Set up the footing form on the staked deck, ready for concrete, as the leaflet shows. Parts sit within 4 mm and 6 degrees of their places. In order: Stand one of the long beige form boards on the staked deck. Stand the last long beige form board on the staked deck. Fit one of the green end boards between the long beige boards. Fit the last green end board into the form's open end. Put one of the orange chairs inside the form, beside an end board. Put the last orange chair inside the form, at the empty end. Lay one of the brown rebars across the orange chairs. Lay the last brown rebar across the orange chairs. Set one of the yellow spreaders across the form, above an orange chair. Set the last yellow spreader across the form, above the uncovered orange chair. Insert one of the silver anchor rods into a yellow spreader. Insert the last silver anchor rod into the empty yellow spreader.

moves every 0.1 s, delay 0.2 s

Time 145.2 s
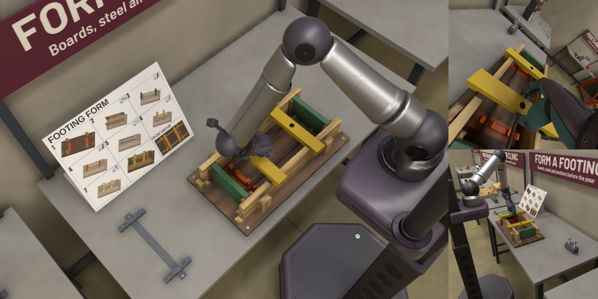C558 R519801432500600500573500568032t516525624i524572625m507572625r490543556l478542551e541672423

R502511500
hold
hold
R501500500
hold
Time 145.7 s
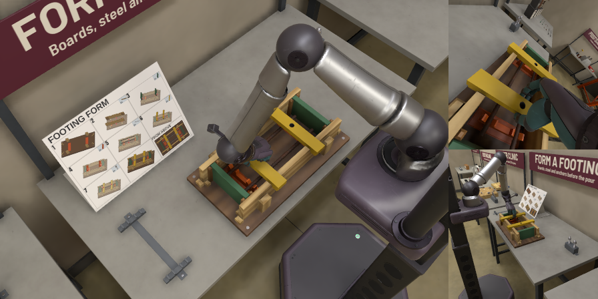C558 R519807432499600500573500569032t516525624i524572625m507572625r490543556l478542551e539676423

hold
Rt501518495i499491498m499492497
Rt501500500i500499500m500499500
Rt500498500i500502500m500502500
Rt500496500i500504500m500504500
Rt500491500i500508500m500508500r500499502l500499501
Rt499491500r500500504l501498505
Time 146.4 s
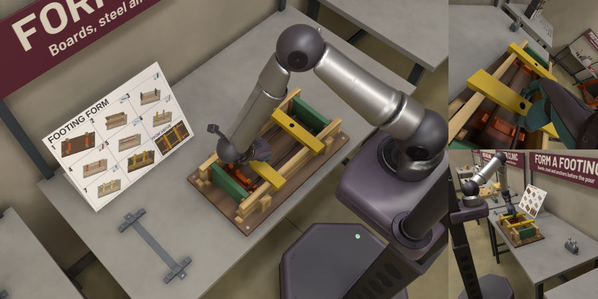C558 R519807432499600500573500569037t516522624i524573625m506573625r490543556l478542551e538676423

Rt499495500i500502500m500502500r500499505l500499503
Rr500499503l501498505
Rt500501500r500497504l500499504
hold
Rr500499503
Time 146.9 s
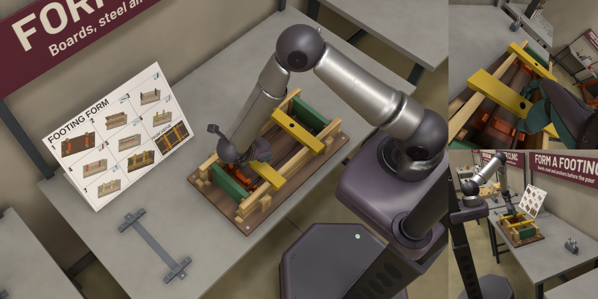C558 R519807432499600500573500569050t515514624i524579625m506579625r490542561l479540556e538676423

Rr500500502l501500501
R501492500r500500502
R502480500r500500502l500500501
R506471511
R514469529
R522476547t500505500i500495500m500496500
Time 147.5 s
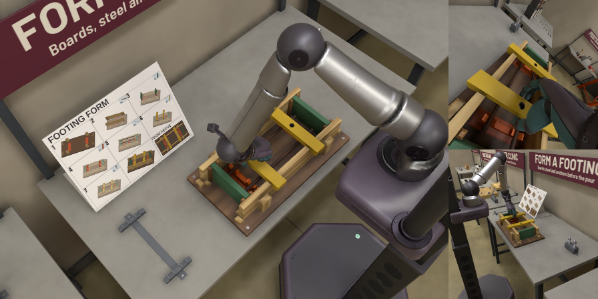C558 R519805432499600500573500569049t515515624i524579625m506579625r490540566l479539559e539675423

R527484559e525483523
R529492564m500496500e522489524
R529496565t500508499i499496499m500496499r500501499e521493525
R530498566t500501500i500499500m500499500r500501500e520497527
R531499567t500509498i499494499m500496499r500500499l501500499e520499527
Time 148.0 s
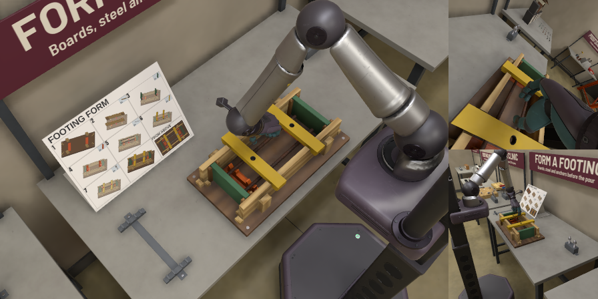C558 R527796449499600500573501569040t515519624i524574625m506575625r490540566l478540559e549666430

R531499567500501500500t500497501i500501501m500500501r500500501l501500500e520501527
R530499567m500501501
R530499566
R530499567i500501500
R531499567
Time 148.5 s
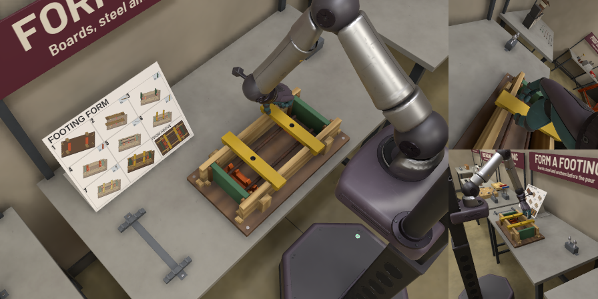C558 R538796476499600500573501568035t515522624i523572626m506573625r490540566l479539559e558665441

R531499567
R530500566
R530499566e519514526
R530500566
R530499566
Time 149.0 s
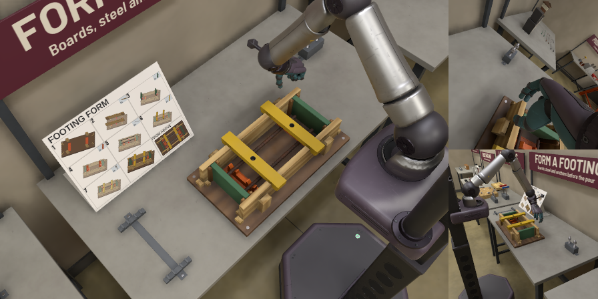C558 R550796504499600499573501568038t515520625i523573626m506573625r490540567l479540559e567668453

R530499566
R530499566
R530500566
R530501566
R530502566e521535525
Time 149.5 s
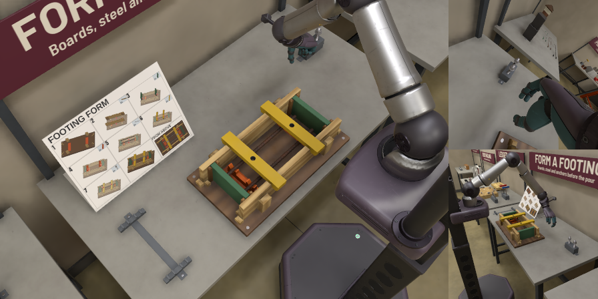C558 R562796532500600499573501568038t515520625i523573626m506573625r490540567l479540559e577676464

R530504565
R526508558
R522512547
R515512531
R508508516
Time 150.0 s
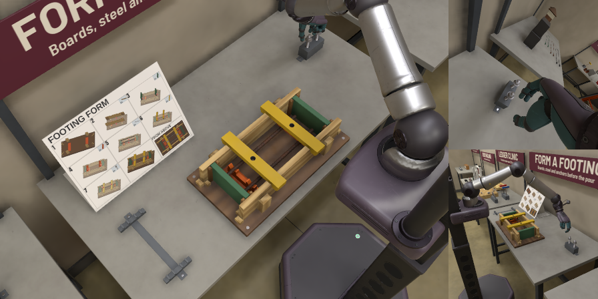C558 R574797559500600499573501568038t515520625i523573626m506573625r490540567l479540559e586690475

R503503506501500499500
hold
R500500499
R500499499500500500500
hold
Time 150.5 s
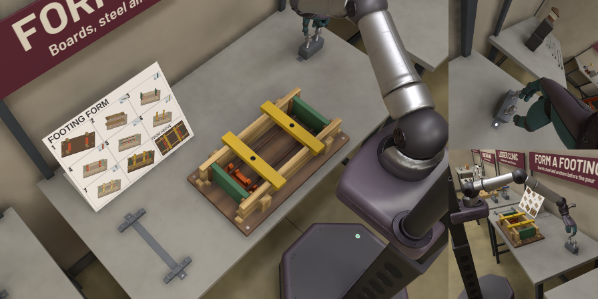C558 R578801567500600500573500568038t515520625i523573626m506573625r490540567l479540559e588699478

hold
R500509499
R500519499
R500527498
R500526498
R500517499501499501500
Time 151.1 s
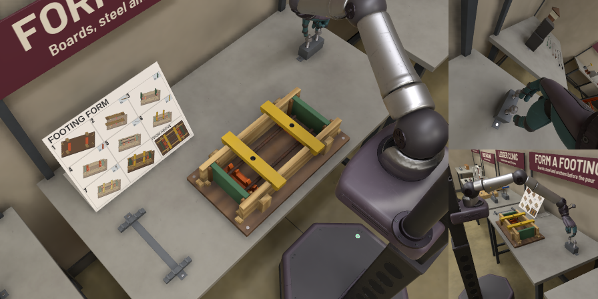C558 R578803567500600499573500568038t515520625i523573626m506573625r490540567l479540559e588701479

R500509499
hold
Rt500507500i500493500m500494500
Rt500513500i500487500m500488500
Rt500513500i500487500m500488500
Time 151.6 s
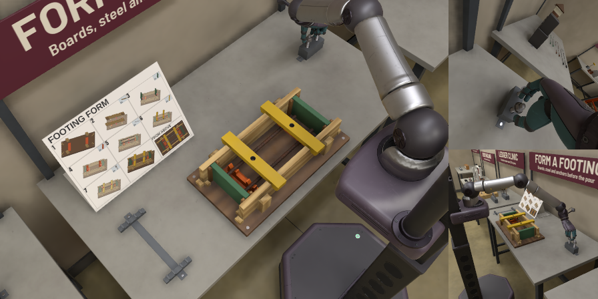C558 R578810567499600500573501569038t515520625i523573626m506573625r490540567l479540559e588706479

Rt500503499i500497499m500498499r500500499
Rt500509497i500495498m500496498r500500498l500500499
Rt501517494i499492497m499493497r500500497l500500497
Rt502521493i498489497m499490497r500500497
Rm500490496r500500497l500500497
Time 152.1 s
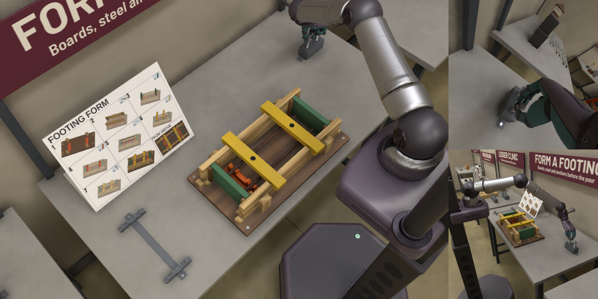C558 R578810567499600500572501569016t515531624i524562625m506563625r490540566l479540559e588706479

Rm500490496r500500497
Rt501517494i499490497r500500497l501501498
Rr500500497l501501498
Rt500514495i499492497m500492496r500500497l500501498
Rt500511496i499495498m500493497l500500498
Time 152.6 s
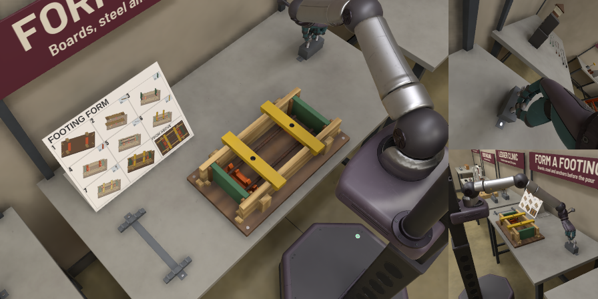C558 R578810567499600500572500569012t516534624i523560625m506562625r491540561l479540555e588706479

Rr499501498l500500498
Rl500501498
R500498497r500501498
hold
hold
Rr499502499
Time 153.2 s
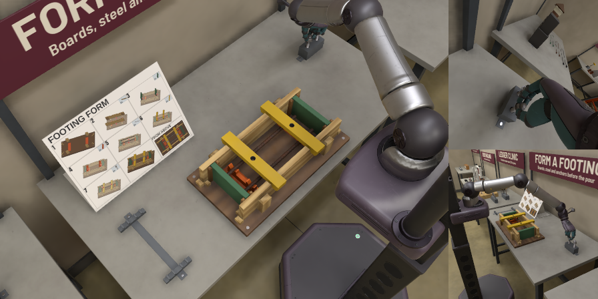C558 R578810567499600500573501569012t516534624i524559625m506562625r490541557l478542551e588706479

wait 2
R500487499
R500473499
R500454499e502468495
R501442498e503459491
R500434496t499514496i498494498m500492497
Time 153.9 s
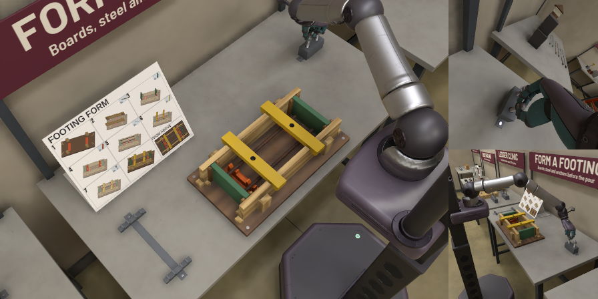C558 R577807567499600500572500569012t516534624i524559625m506562625r490543556l478542551e588703479

R498434491t499516494i498493497m500491496
R495442476t500518494i498492497m500490496
R490455459
R486471443
R485483435
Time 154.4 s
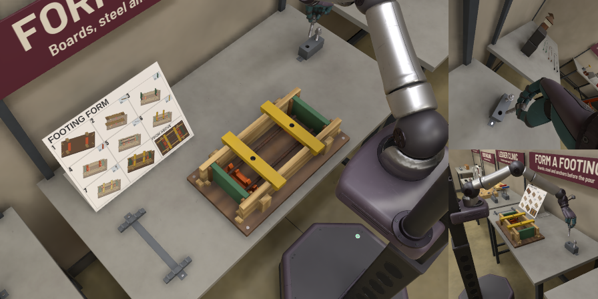C558 R577783564499600500573500569011t515534624i523559625m506562625r490543556l478542551e590684474

R485492432
R484496431e485466469
R484498431499501499500
R484499431
R485499432
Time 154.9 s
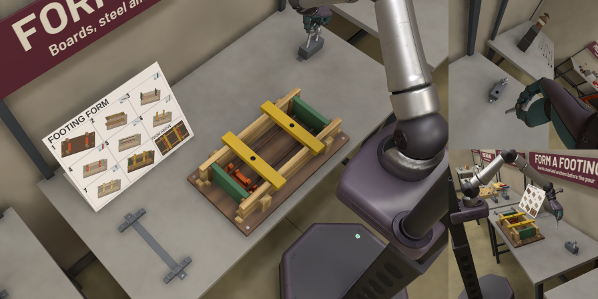C558 R571775540499600501572500569011t515534624i523559625m507562625r490543556l478542551e587665461

R485499432500500500500
R484499432
R484499431
R484500431
R485500432
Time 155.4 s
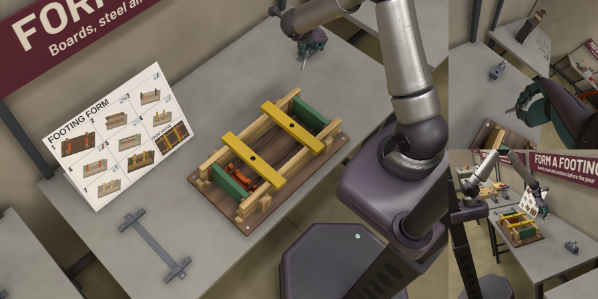C558 R564775512500600501573500569011t515534624i523559625m507562625r490543556l478542551e582655449

R485500432
R485501432e486491474
R485503433m499489495
R485506436
R488511446
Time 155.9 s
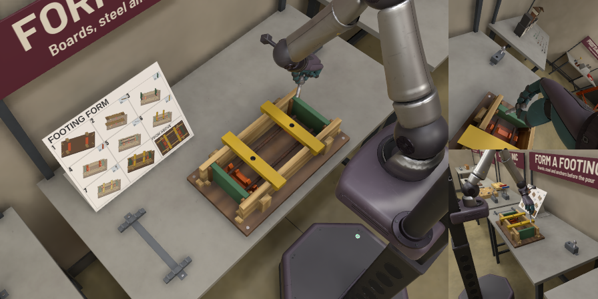C558 R557776484500600501573500569011t515534624i523559625m507562625r490543556l478542551e578649438

R492514459
R496511475
hold
hold
R502500499
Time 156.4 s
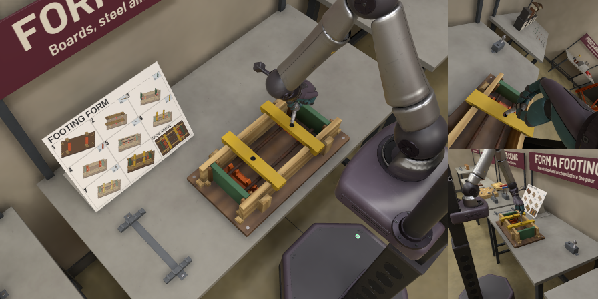C558 R551780463500600501573500569011t515534624i523559625m506562625r490543556l478542551e571649432

hold
hold
R500501501500500499500
R500502502501500498500
R500504502
R500506502501500498500
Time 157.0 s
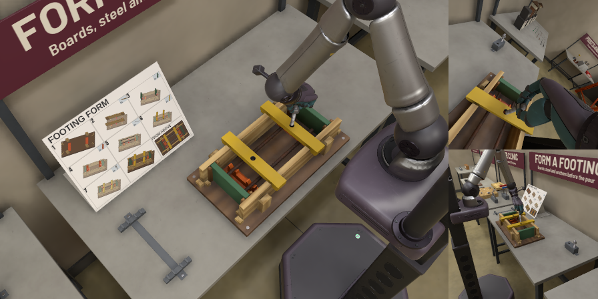C558 R551781462500600500573499569011t515534624i523559625m506562625r490543556l478542551e570650432

R500507501
R500509501
R501509500
R501509500
R502506499
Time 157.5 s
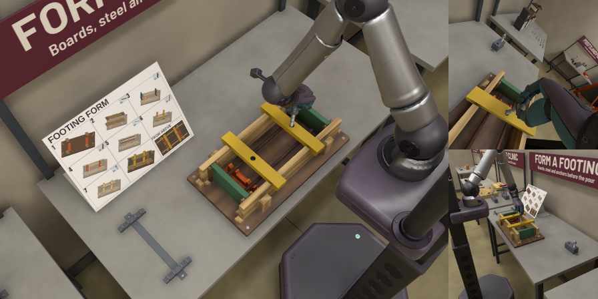C558 R551784463503600501573497569011t515534624i523559625m506562625r490543556l478542551e567652434

Rt500517494i499493498m500488494
hold
hold
hold
hold
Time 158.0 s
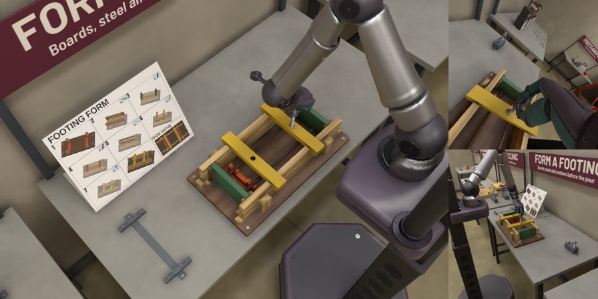C558 R551786463503600501573497569011t515534624i524558625m506562624r490543556l478542551e565654434

R501500501
R502500502
hold
hold
hold
hold
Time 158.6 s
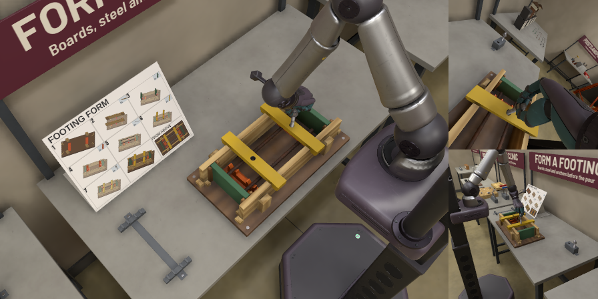C558 R551786463503600501573497569011t515534624i524558625m506562624r490543556l478542551e565654435

R501504499501497500500
R501510499501493500500
R501515498501490500500
R502518498501489501500
R502518498501489501500
R501518499501489501500
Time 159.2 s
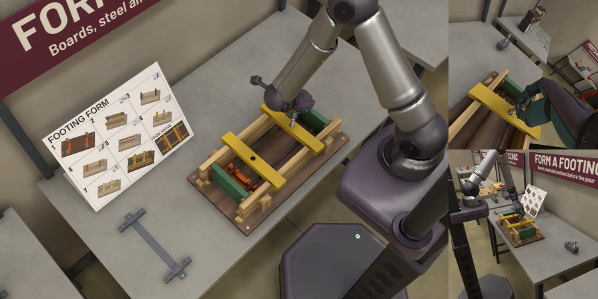C558 R551789463503600503567496574011t515534624i524558625m506562624r490543556l478542551e563656435

R501519499500490501500
R501519499500492501500
R502520499
R502519500
R502513500
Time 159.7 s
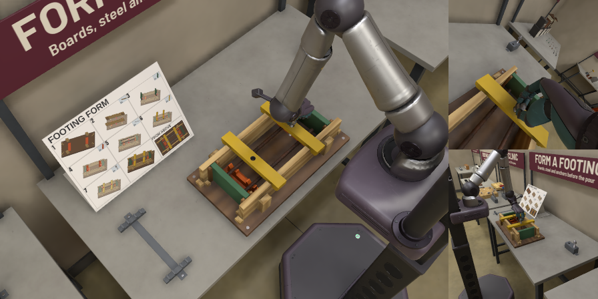C558 R551798463501600503557497582011t515534624i524558625m506562624r490543556l478542551e557661435

hold
hold
R501500499
hold
R501500500
Rt500509497i499497499m500494497
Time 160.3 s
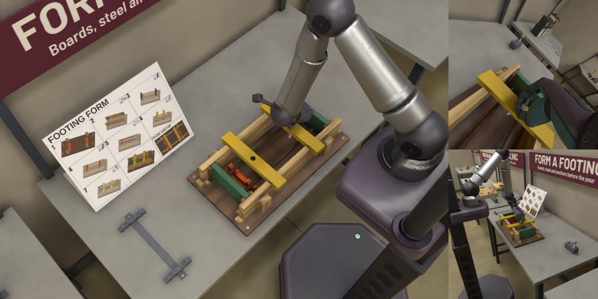C558 R551802463501600504556497583011t515534624i524558625m506562624r490543556l478542551e554665436

Rt501500500i500500501m500499500
Rt500498500i500502500m500502500
Rt500496500i500504500m500504500
Rt499490500i500511499m500510500r500499502l500499501
Rt499490500i500511500r501497503l500499503
Rt500493500m500504500r500498506l500499503
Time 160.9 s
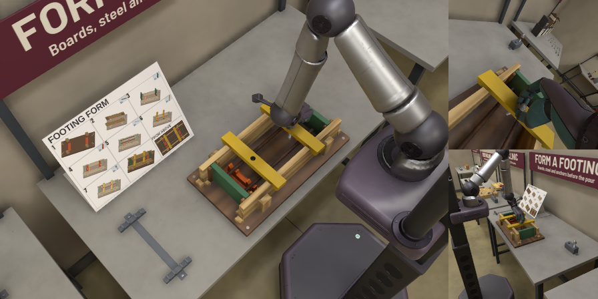C558 R551802463501600503556497583018t515531624i524561625m506565624r490543556l478542551e554665437

Rr500499504l501498505
Rm500499500l500500503
Rr500500502l500500503
Rm500500501r500500502l500500502
Rr500500502
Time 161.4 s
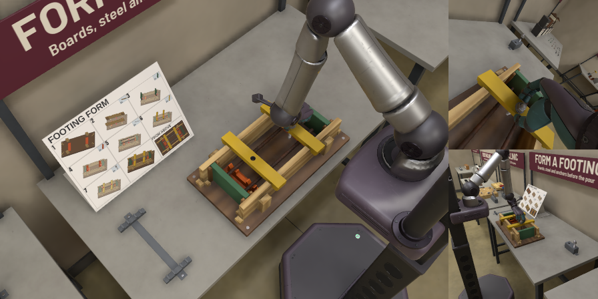C558 R551802463501600503556497583034t515522624i524571625m506571625r490540562l478540557e554665437

R501493500r500500502l501500501
R501482500r500500502l501500501
R504472507500498500500r500500502
R508466521500496500500l500499501
R514469538500492500500
R518478552500490500500
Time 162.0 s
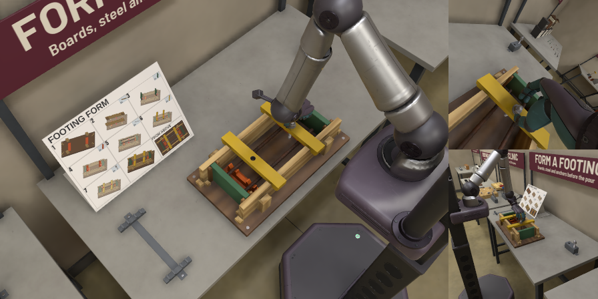C558 R551796464501600503555497583034t515522624i524571625m506571626r490540565l479540559e557661435

R521487559500488500500t500498501i500502501m500502500
R522494563500487500500
R522497564500486500500t500499500i500501500
R522498564500486500500
R522499564500487500500
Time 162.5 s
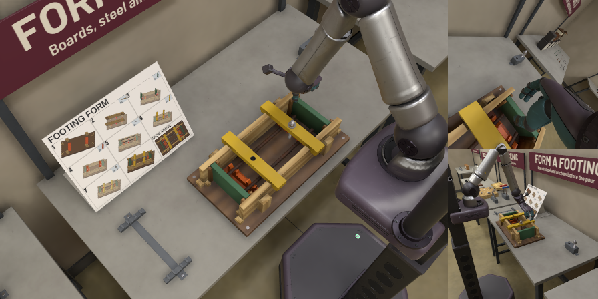C558 R558789485500600503542497591038t515520625i524573626m506573626r490540566l478539560e569654439

R522499564500487500500
R522499564500487500500
R522499564500487501500
R522499563500486501500
R522499563500486500500
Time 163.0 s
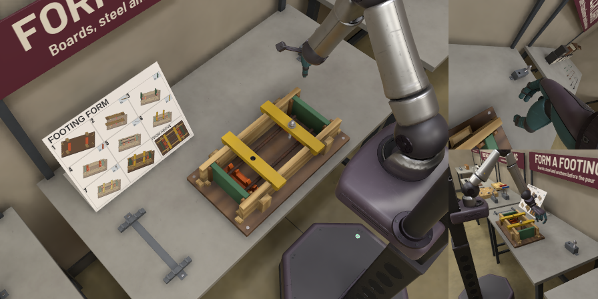C558 R567789512500600502524498597038t515520624i524573625m506573626r490540566l478539560e576657449

R522499564500486500500
R521498564500487500500
R521499564500487500500
R521499564500487500500
R521501563500487500500e503537527
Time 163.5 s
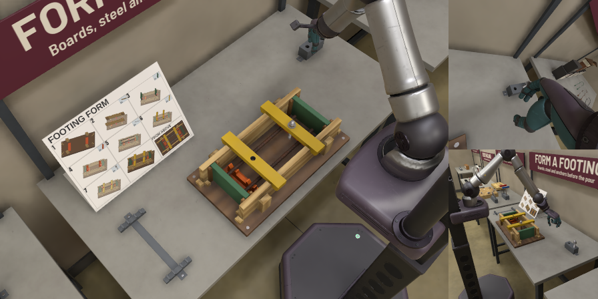C558 R575789538500600501504499600038t515520624i524573625m506573626r490540566l478539560e582664459

R521503563500487500500e507542529
R520509561500487500500e513548531
R519516559500487500500e518555532
R516523549501490500500e520555529
R512528535501493500500e517550523
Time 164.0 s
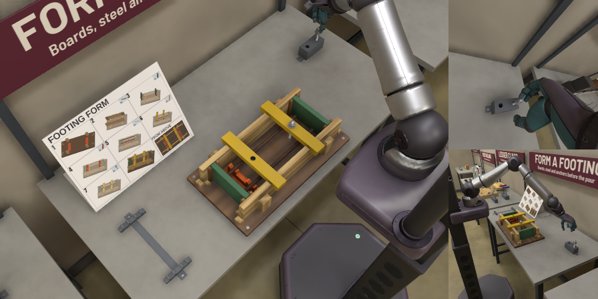C558 R584791565500600500485500599038t515520624i524573625m506573626r490540566l478539560e583680470

R507525520501496501500e512537514
Re508521508
R501506502
R499501499501500500500
hold
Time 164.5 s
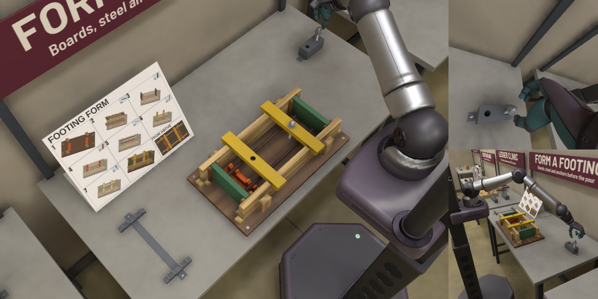C558 R588800577500600500477500597038t515520624i524573625m506573626r490540566l478539560e589698478

hold
R500509498
R500518498
R500526498
R500525499
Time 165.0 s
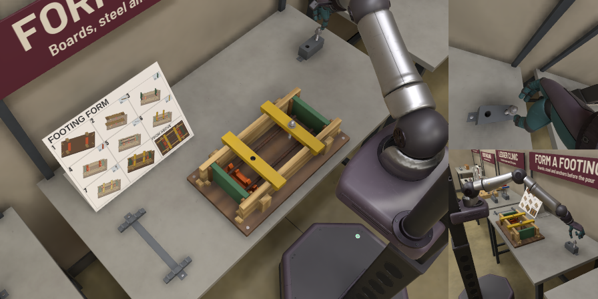C558 R588802577500600500477500597038t515520624i524573625m506573626r490540566l478539560e590698478

R500518499
hold
hold
Rt500506500i500494500m500493500
Rt500512500i500488500m500487500
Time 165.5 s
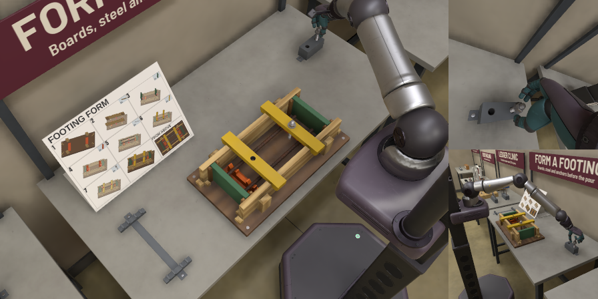C558 R588810577500600500477500597038t515520624i524573625m506573626r490540566l478539560e591705480

Ri500488500m500487500
Rt500510500i500494500m500494499
Rt500498500i500498500
Rt501506498i499497499m500495498r500500499l500500499
Rt501513495i499493497m499491496r500500497l501500497
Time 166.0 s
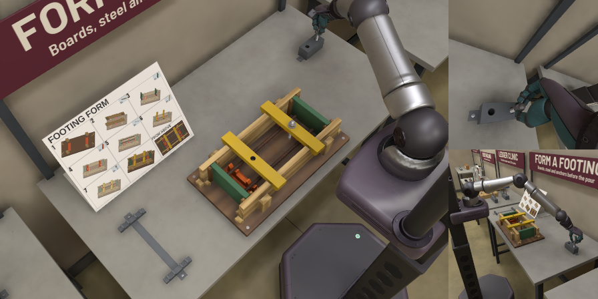C558 R588810577500600500477500597016t515531625i524561626m507562626r490540566l478539560e591705480

Rm499493497
Rt501514496i499493498m499492497r500500497l501501497
Rr500500497l501501497
hold
Rt500513496r500500497l500500498
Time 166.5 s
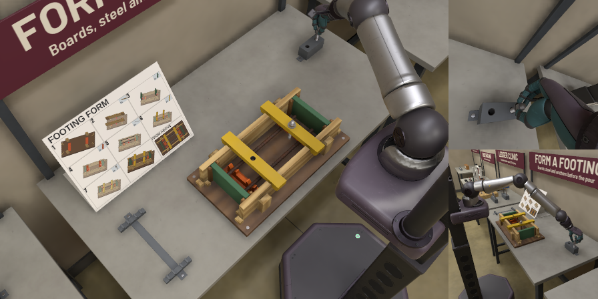C558 R588810577500600500477500597013t516532624i524559625m506560625r490540562l479539556e591705480

hold
Ri499495498r500501497l500500498
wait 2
Rr500501498l500501499
R499498497
hold
R499498497t499513496r499502499l500501499
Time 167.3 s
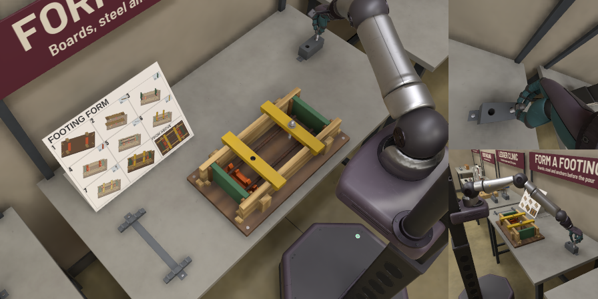C558 R588810577500600500477500597013t516532624i524559625m506560625r490541557l479540552e591705480

hold
hold
R500486498
R500471498
R500452498
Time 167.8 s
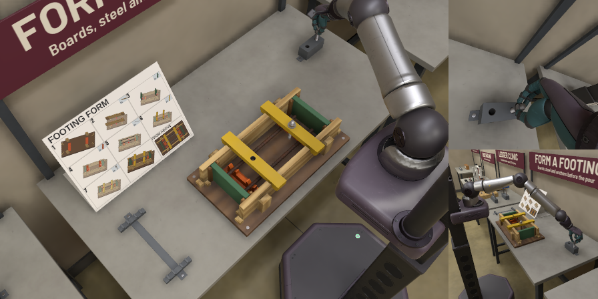C558 R587810576500600501477499597013t515532624i524559625m505560625r490543556l478542551e591704480

R500439497
R499432494t500515495i499494498m500492496e487457484
R496432489499499500500t500517494i499493498m500490496e485455479
R488443473t500519493i499492497m500489495
R481457457
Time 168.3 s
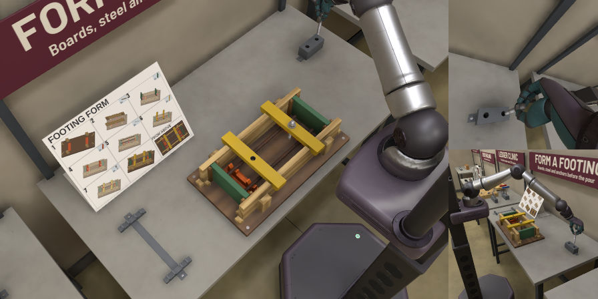C558 R587790576500600501477499597012t515532624i524559625m506560625r490543556l478542551e589691476

R475474443
R471485436
R470493433
R470497433
R470499433
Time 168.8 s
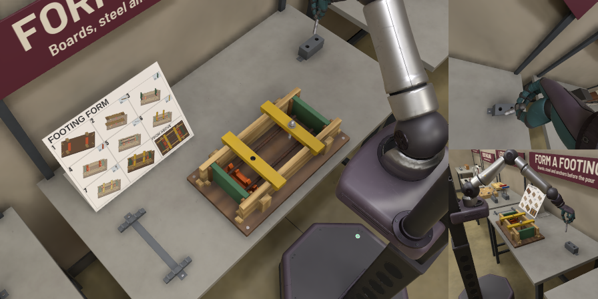C558 R578775557500600500476500597011t515533623i524558624m506560625r490543556l478542551e584670464

R470500433
R470500433
R470500433
R471499433e519480483
R470500433e514484483
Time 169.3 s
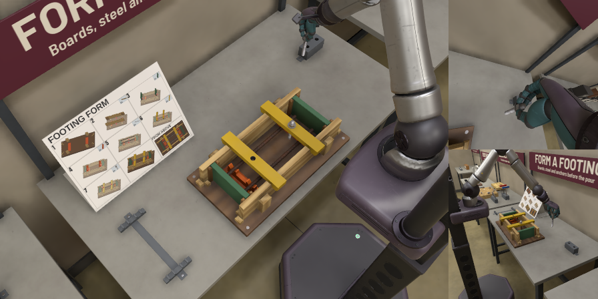C558 R565775530500600500476500597011t515533623i524558624m506560625r490543556l478542551e588655452

R471500433e506486483
R470500433499499500500
R470499434
R470499434
R471499434
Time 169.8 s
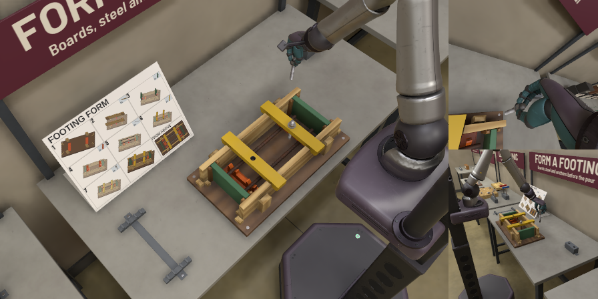C558 R553775503500600500476500597011t515533623i524558624m506560625r490543556l478542551e593648445

R471500434
R471500434e483496483
R471500434500499500500e482498484
R471499434e481499485
R471499434e478501484
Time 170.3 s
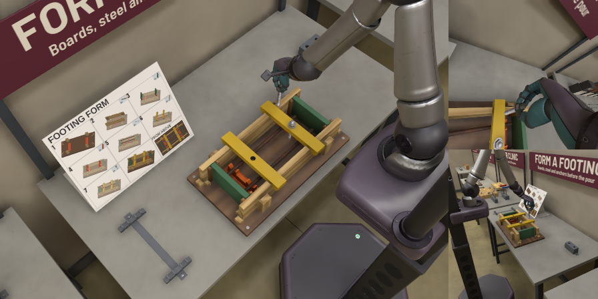C558 R540775476500600500476500597011t515533623i524558624m506560625r490543556l478542551e586644436

R471500434e476503485
R471502434
R471504435
R472506437
R477510447
